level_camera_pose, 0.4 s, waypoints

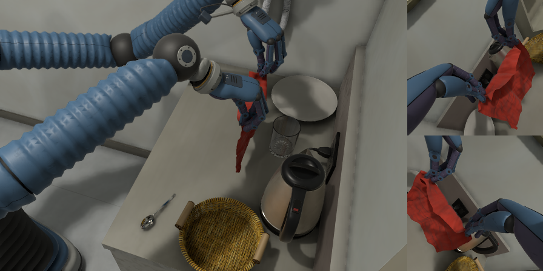R 89 600 544, 21 98 1, 98 -21 1, 0, tips 15 35 144, 23 45 143, 6 46 143, -11 42 138. L 148 599 712, 15 98 -14, -71 20 67, 0, tips 14 -31 144, 23 -43 143, 6 -44 142, -10 -41 137. Camera 1613, 0 77 64, 100 1 0
R522650386521598501598479501000t500500500i500500500m500500500r500500500 L537650428515598486429520567000t500500500i500500500m500500500r500500500

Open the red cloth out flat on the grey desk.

R521654386t501513499i498494497m500496498 L536653428514598487429519568000t501488499i498507496m500503498
